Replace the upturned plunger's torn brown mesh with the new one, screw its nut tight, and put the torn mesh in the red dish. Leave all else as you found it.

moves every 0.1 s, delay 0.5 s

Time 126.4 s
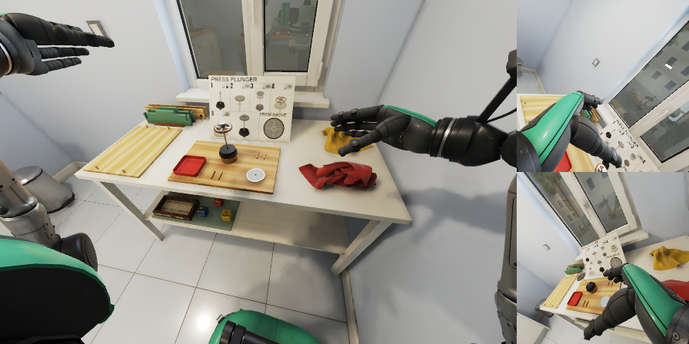C545 R540550326409538517519502598096t515488623i521606624m504606625r487607622l472604602e585596237 L423510349555521581582505443096t515512623i521394624m504394625r487393622l472396602e404584276 E516537

hold
B501503500
B505510501
B509519503
B514529504
B518538505
R497500502 B522546505
B525552506
B527557507
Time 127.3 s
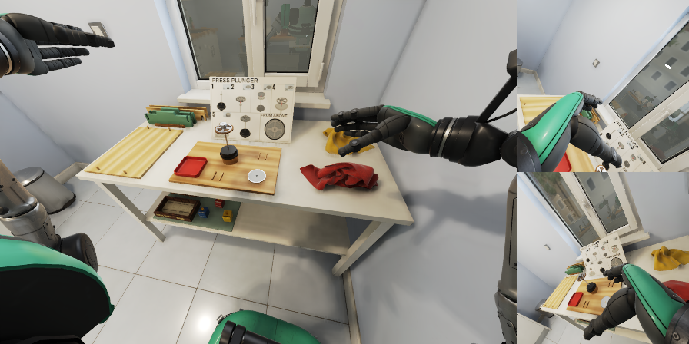C545 R540550327409538517519501598096t515488623i521606624m504606625r487607622l472604602e585596237 L423510350555521581582506443096t515512623i521394624m504394625r487393622l472396602e404584276 E516537

B528561508
B529563508
B530563508
B529561507
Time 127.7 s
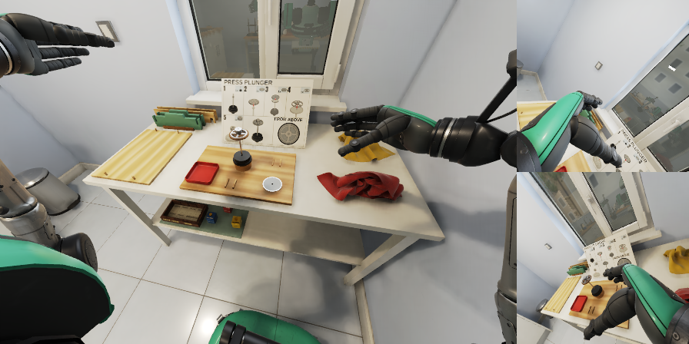C545 R540550326409538517519502598096t515488623i521606624m504606625r487607622l472604602e587596235 L423510350555521581582505443096t515512623i521394624m504394625r487393622l472396602e406584274 E516537

B527557507
B525552507
B522546506
B518539504
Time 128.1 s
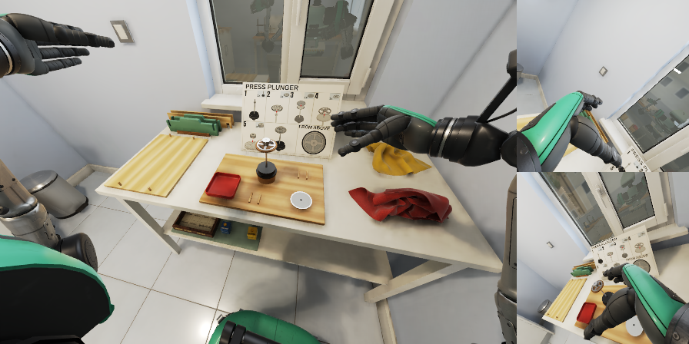C545 R540550326409538517519502598096t515488623i521606624m504606625r487607622l472604602e588596234 L423511350555521581582505443096t515512623i521394624m504394625r487393622l472396602e407584273 E516537

B514530504
B510520503
B505510501
L504497497
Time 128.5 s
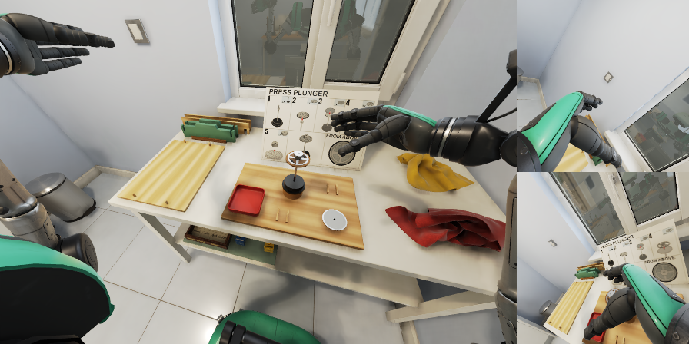C545 R540550326409538517519502598096t515488623i521606624m504606625r487607622l472604602e588595234 L423511350555521581582505443096t515512623i521394624m504394625r487393622l472396602e407584274 E516537

hold
hold
hold
hold
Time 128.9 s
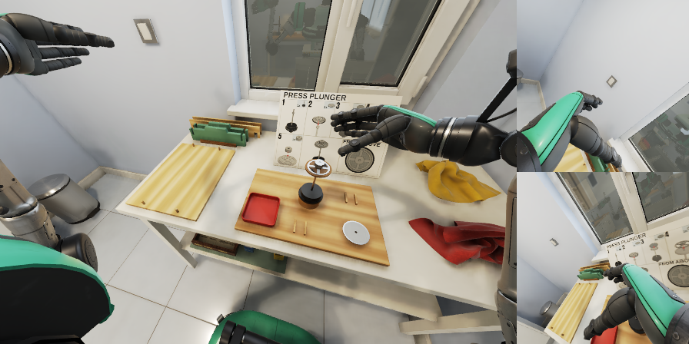C545 R540550326409538517519502598096t515488623i521606624m504606625r487607622l472604602e587595236 L423511350555521581582505443096t515512623i521394624m504394625r487393622l472396602e406584274 E516537

hold
hold
hold
hold
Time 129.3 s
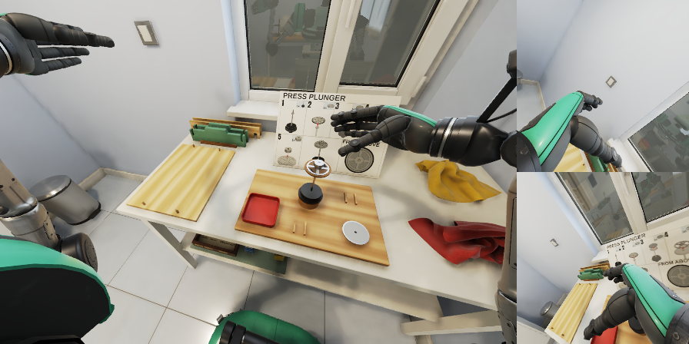C545 R540550326409538517519502598096t515488623i521606624m504606625r487607622l472604602e585596237 L423510350555521581582505443096t515512623i521394624m504394625r487393622l472396602e404584276 E516537

hold
R500499500 L500499500
R500494499e503493498 L500494499e506497503
R500487499e506484496 L500487498e511492505
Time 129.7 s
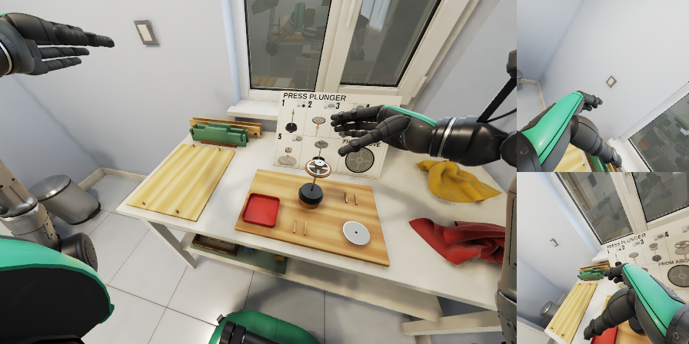C545 R540550326409538517519502598096t515488623i521606624m504606625r487607622l472604602e585596237 L423510350555521581582505443096t515512623i521394624m504394625r487393622l472396602e404584276 E516537

R500480499501500500500e506476494 L500480498e513485504
R500476498e506472495 L500476498e512480504
R500472499e506470497 L500472499500500500500e511476506
R500474500e505471498 L500474500e510476505
R500477500e503473497 L500478501500500500500e509479501
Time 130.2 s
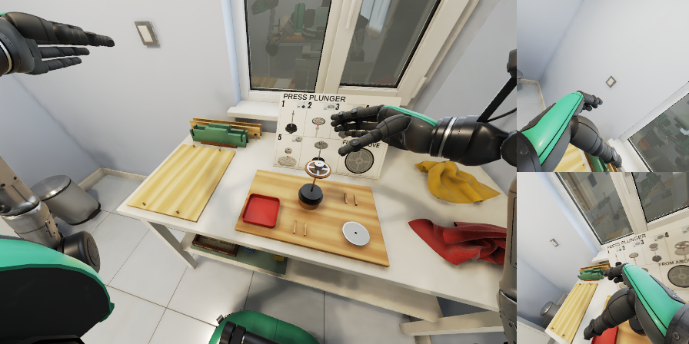C545 R540550327409538517519502598096t515488623i521606624m504606625r487607622l472604602e586596237 L423510350555521581582505443096t515512623i521394624m504394625r487393622l472396602e405585277 E516537

R500479500e502475496 L500479500e508480499
R500480500e501475496 L500479500e508480500
R500480500e501475496 L500479500e508480500
R500480500e501475496 L501480501e509480499
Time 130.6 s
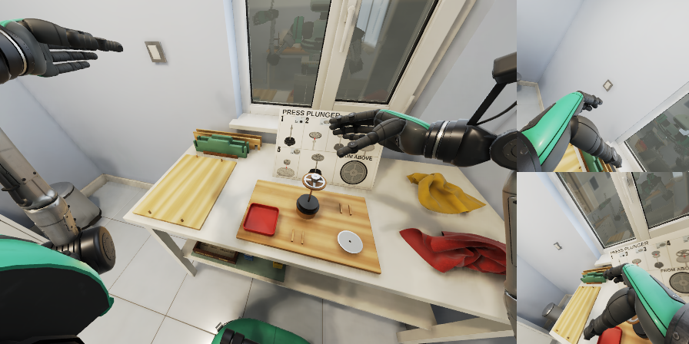C543 R542549330409538517519501598096t515488623i521606624m504606625r487607622l472604602e590595239 L424509353555521581582505443096t515512623i521394624m504394625r487393622l472396602e411587284 E516537

R500479500e502475497 L500479501e509479500
R500479500e502475497 L500480501e509479501
R500481500e502476497 L501481500e509480501
R500482501e501477497 L501481500e510481501
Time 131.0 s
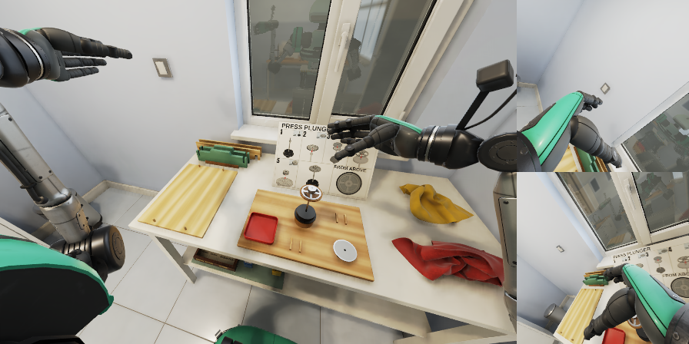C541 R543550334409538517519501598096t515488623i521606624m504606625r487607622l472604602e592594241 L425510357555520581582505443096t515512623i521394624m504394625r487393622l472396602e416588288 E516537

R500482501e502477497 L501482501e512481501
R501485500499500500500e502478495 L500485501e514483499
R501491500e502483494 L500491501499500500500e514489498
R500497500e502492496 Le511495500
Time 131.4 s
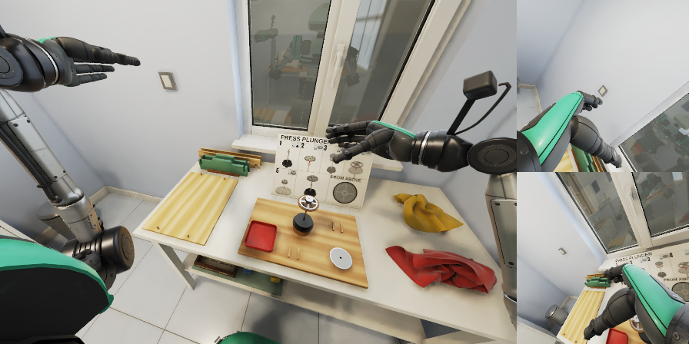C539 R543551336409538517519501598096t515488623i521606624m504606625r487607622l472604602e593593242 L426512360555520581582505443096t515512623i521394624m504394625r487393622l472396602e420589291 E516537

L500501500
hold
hold
hold
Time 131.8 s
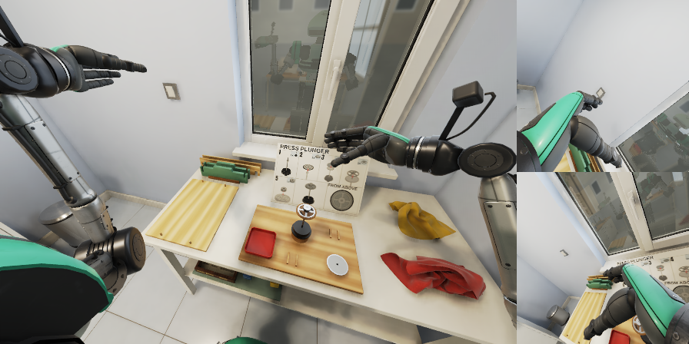C538 R544554339409538517519502598096t515488623i521606624m504606625r487607622l472604602e595593243 L427514362555520581582505443096t515512623i521394624m504394625r487393622l472396602e426590293 E516537

E494502
E473510
E443521
E418530
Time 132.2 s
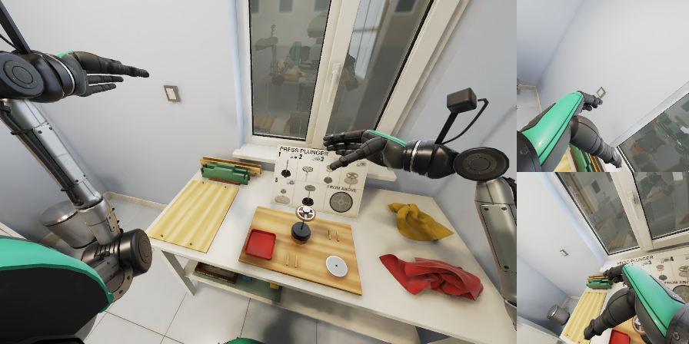C538 R544555339409538517519502598096t515488623i521606624m504606625r487607622l472604602e595592242 L427515362555521581582505443096t515512623i521394624m504394625r487393622l472396602e429590293 E516537

L500499500 E411532
E427527
hold
hold
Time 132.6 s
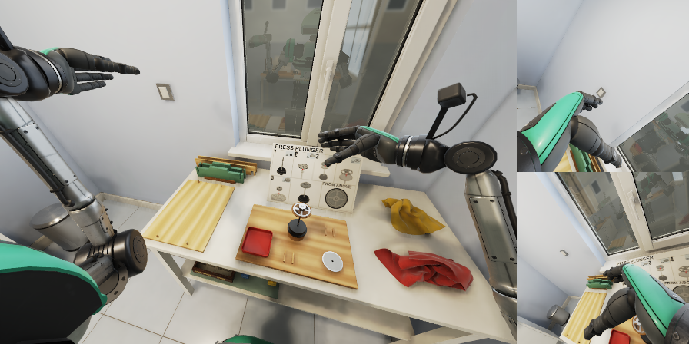C539 R538554341408538512514502599096t515488623i521606624m504606625r487607622l472604602e594591247 L420515358551521584585505447096t515512623i521394624m504394625r487393622l472396602e425590289 E513539

hold
hold
R500500500
hold
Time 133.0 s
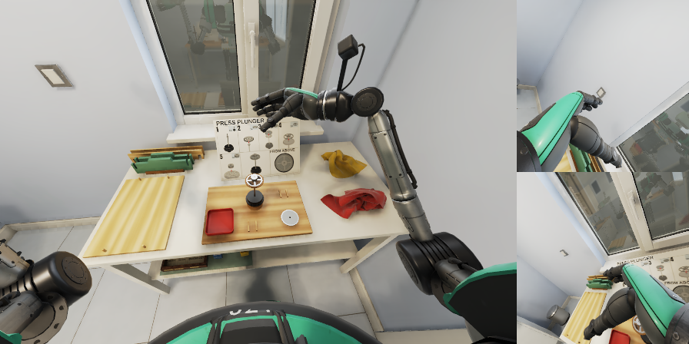C547 R499552349410538481480502598096t515488623i521606624m504606625r487607622l472604602e583589279 L381512325520521596598505479096t515512623i521394624m504394625r487393622l472396602e409587262 E494546

hold
R500500500
R500504502501502498500
R501512505503504494500
R502522509505507490500e510498497
R505531512507509487500e514497495
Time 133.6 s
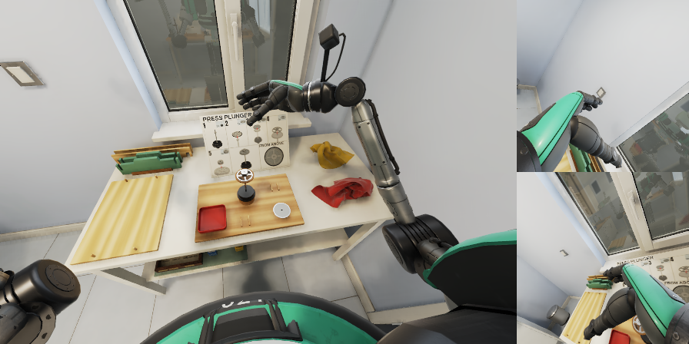C548 R494552349410538477476502597096t515488623i521606624m504606625r487607622l472604602e581589283 L377512320516521596598505483096t515512623i521394624m504394625r487393622l472396602e408587258 E491547

R508537514509511483500e516496493
R511541514512512480500e518494492
R514542513515511478500e521493491
R517542510518509477500e522493490
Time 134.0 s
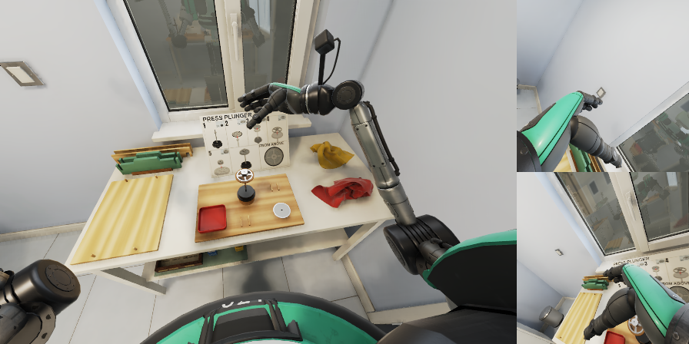C548 R494555350412544482480500598096t515488623i521606624m504606625r487607622l472604602e581589282 L377512320516521596598505483096t515512623i521394624m504394625r487393622l472396602e408587258 E491547

R518538506519507477500e522492489
R518534502520505478500e521491488
R516529498520502479500e520490489
R513525494518499481500e518490490
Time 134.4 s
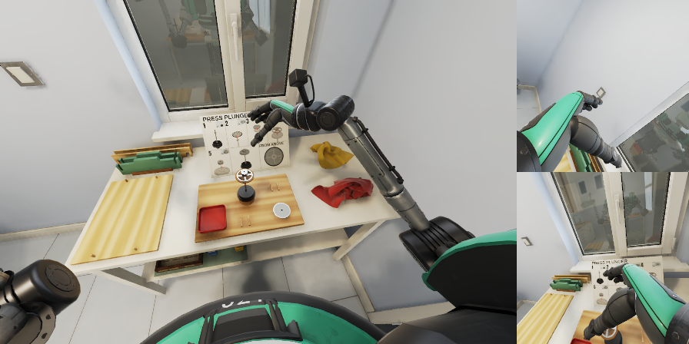C548 R498573357425566503494489599096t515488623i521606624m504606625r487607622l472604602e588587280 L377512320516521596598505483096t515512623i521394624m504394625r487393622l472396602e408587258 E491547

R510520492516497483500e516491491
R508516491513496486500e513491493
R505512491510497489500e510493494
R503508494507497493500e507495496
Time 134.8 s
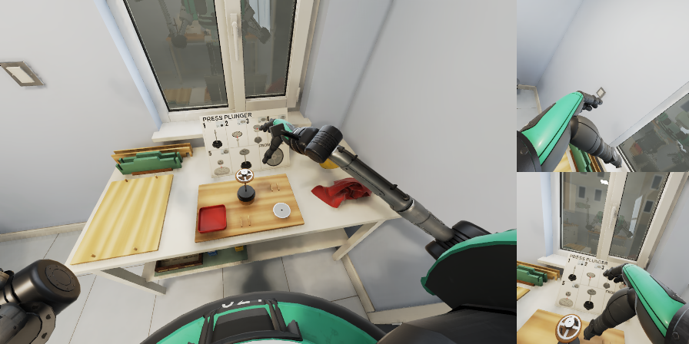C548 R507589360451582530495463593096t515488623i521606624m504606625r487607622l472604602e597583275 L377512320516521596598505483096t515512623i521394624m504394625r487393622l472396602e408587258 E491547

R502504496504498496500e504497498
hold
hold
hold
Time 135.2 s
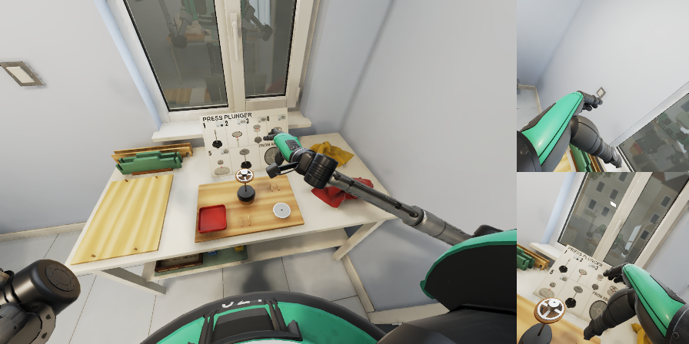C548 R511597358469583547480446582096t515488623i521606624m504606625r487607622l472604602e604579271 L377512320516521596598505483096t515512623i521394624m504394625r487393622l472396602e408587258 E491547

hold
hold
L502501502499501502500
L507506509497503506500
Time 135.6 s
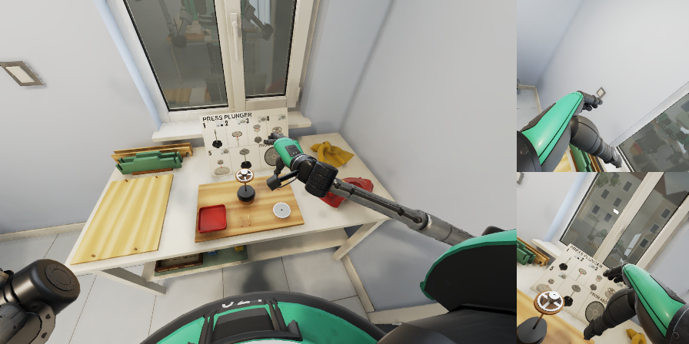C548 R512599356473582550476443579096t515488623i521606624m504606625r487607622l472604602e606578270 L377511320516521596598505483096t515512623i521394624m504394625r487393622l472396602e408587258 E491547

L516515520493508512500
L528527531489514520500
L539541539487519526500
L550555542486524530500e507517473
L560570541486528532500e508517468
L568583534487531532500e507516462
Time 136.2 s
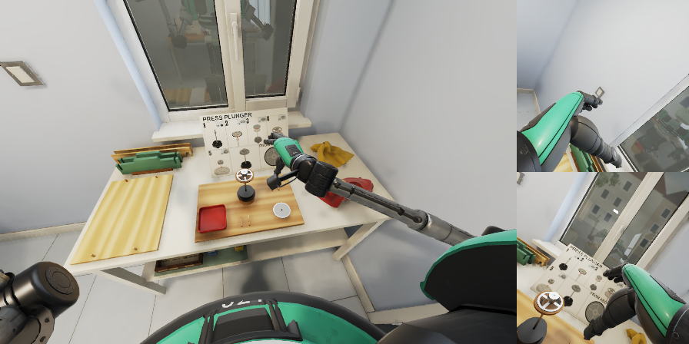C548 R512599356472582550476443579096t515488623i521606624m504606625r487607622l472604602e606578270 L379513323517525595597510480096t515512623i521394624m504394625r487393622l472396602e408587257 E491547

L573592522490533530500e507515458
L574596509493533526500e507512457
L572595496496531522500e507509457
L567587485498528517500e507505459
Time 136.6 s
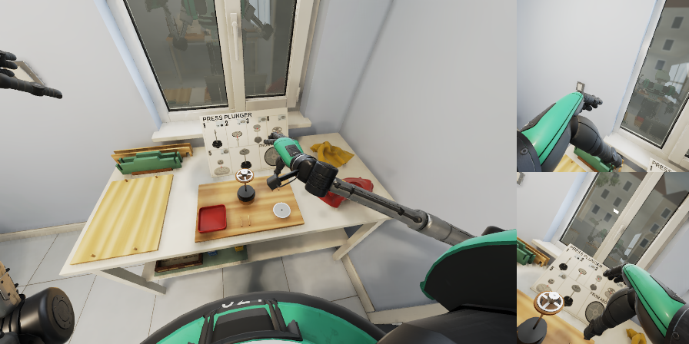C548 R512599356472582550476443579096t515488623i521606624m504606625r487607622l472604602e606578270 L398534339529552580577538448096t515512623i521394624m504394625r487393622l472396602e409593249 E491547

L559576478500524512500e506502463
L549563476501519508500e504500469
L538548477501514505500e503499476
L525531483500509503500e502499484
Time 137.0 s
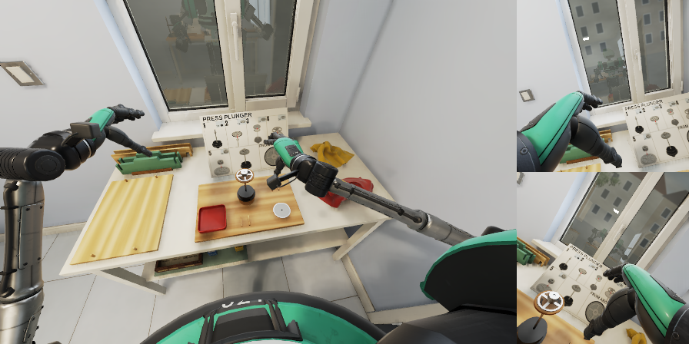C548 R512599356472582550476444579096t515488623i521606624m504606625r487607622l472604602e606578270 L428573346534575557525551418096t515512623i521394624m504394625r487393622l472396602e412599232 E491547

L513515491500505502500
hold
hold
hold
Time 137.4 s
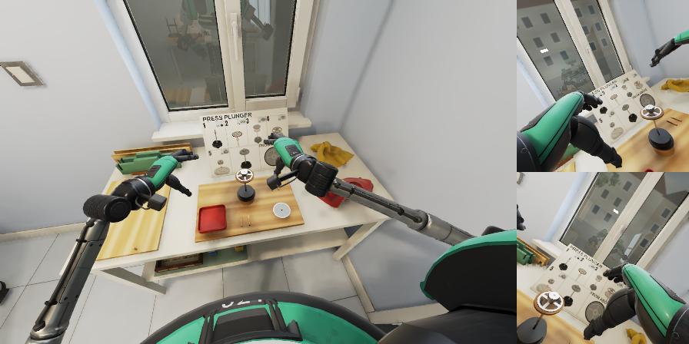C548 R512599356472582550476443579096t515488623i521606624m504606625r487607622l472604602e606578270 L451603337537581545489552415096t515512623i521394624m504394625r487393622l472396602e415600217 E491547

hold
hold
Rr500499500
Ri501500500m501500500r500482501l500495503
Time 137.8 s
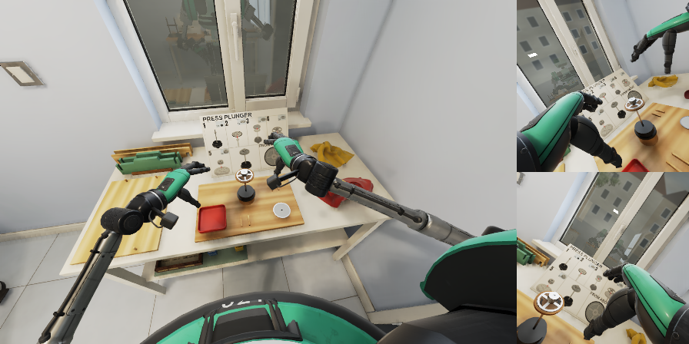C548 R512599356472582550476443579096t515488623i521606624m504606625r487607622l472604602e606578270 L456609334538582543483552416096t515512623i521394624m504394625r487393622l472396602e415600213 E491547

Ri502500500r501452490l503467506
Ri502500500m502500500r502438461l507440489
Rr502457449l507443460
Rr501483462l502471455
Rr501498481l500496471
Rl500502489
Rr500500495l501500496
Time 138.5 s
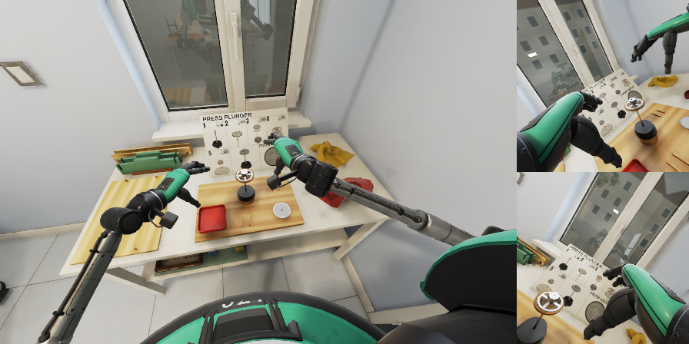C548 R512599356472582550476443579096t515488623i522605624m505606625r488584622l473594607e606578270 L456609334538582543483552416096t515512623i521394624m504394625r487393622l472396602e415600213 E491547

Rr500500498 Li499500500m500505500r500501500
Li497500500m500529496r500518501l500505503
Li496500500m501553477r501548490l503533506
Li495500500m502552460r502562461l507560489
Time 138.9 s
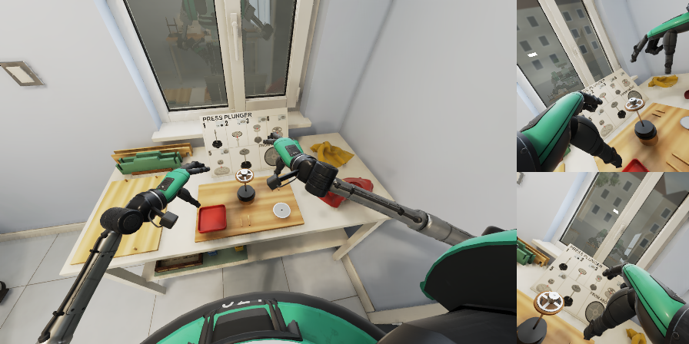C548 R512599356472582550476443579096t515488623i523606624m506606625r490540571l478539564e606578270 L456609334538582543483552416096t515512623i521394624m504394625r487393622l472396602e415600213 E491547

Lm502531456r502543450l507557460
Lm501510472r501517459l502529455
Lm500501489r501503484l500505470
Lm500500497r500500496l500498489
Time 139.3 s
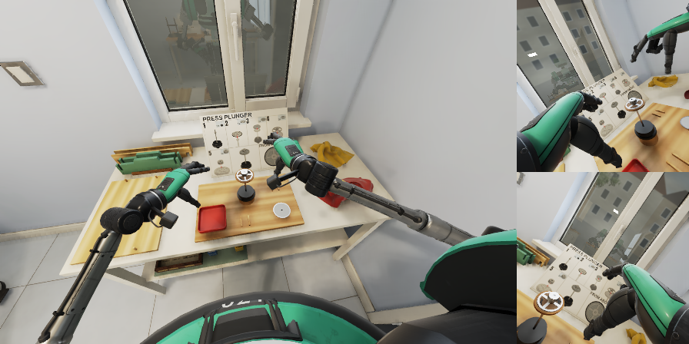C548 R512599356472582550476443579096t515488623i523606624m506606625r490540566l479539560e606578270 L456609334538582543483552416096t515512623i520394624m504404625r488398622l472397603e415600213 E491547

Lr500500498
Lr500499496l501500498
Lr500500498
Lr500500498
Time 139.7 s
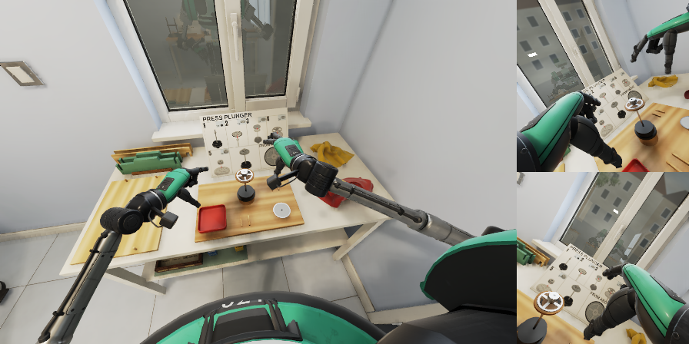C548 R512599356472582550476443579096t515488623i523606624m506606625r490540566l479539560e606578270 L456609334538582543483552416072t515512623i515395624m506456578r490459574l478463571e415600213 E491547

hold
hold
hold
hold
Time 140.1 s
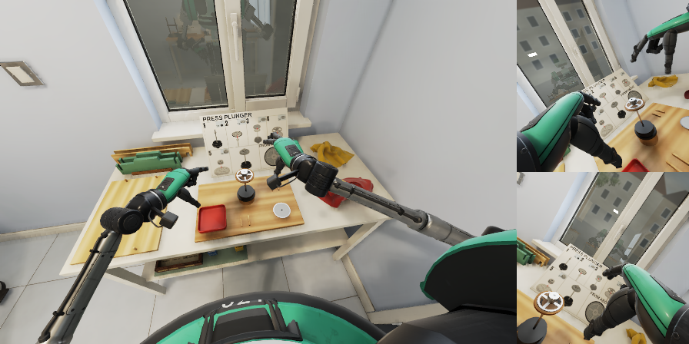C548 R512599356472582550476443579096t515488623i523606624m506606625r490540566l479539560e606578270 L456609334538582543483552416072t515512623i515395624m506456575r490460568l478461560e415600213 E491547

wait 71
R497501501498502500500t500504501i500493501m500496500 L500503502498500498500t500496501i500509502
R495502501496505500500t500509501i500487501m500490500 L500507506496500496500
R490503502494508500500t500511501i501486501m500488500 L500514511493501492500t500496501
R487505503491511499500t500513500i501488500m500488500 L500519516491501489500t500495501i500501500
R485507504489513499500t500512500i500489500m500488500 L500522518489501488500t500489502i500509501m500500498r500500499l500500499
R484507504489514498500t500513500i500489500m500488500 L500523519489502488500t500498500i500501500m500500499r501500500l501500500
R484507503489514498500t500513500i500489500m500488500 L500523519489502487500t500496501i500504501r500500499
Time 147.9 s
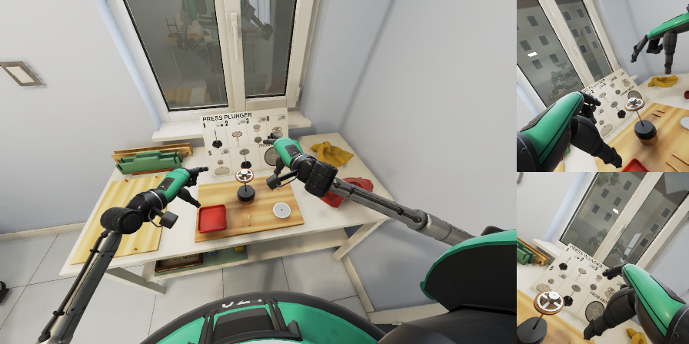C548 R512599356473582550477444580096t515489623i523604625m506605625r490540566l479539560e605578271 L456609334538582542483551416070t515511623i515397624m506456575r490460566l479461559e415600213 E491547

R484506503489514499500t500512500i500495500m500488500 L501523519488501487500t500486501i501513501m500501498r500500498l500499498
R484506503489514499500t500508500i500495500m500495500 L504523519488501488500t499500500i500500499m500500501r499500500l500500501
R484507503489514498500t500502500i500496500m500495500 L508524519488501489500t500494500i500506500m500500499r500500499l500500499
R484507504489514498500t500498500i500499500m500499500 L515526521487502491500t500509498i499489498m500500501r500500501l500500501
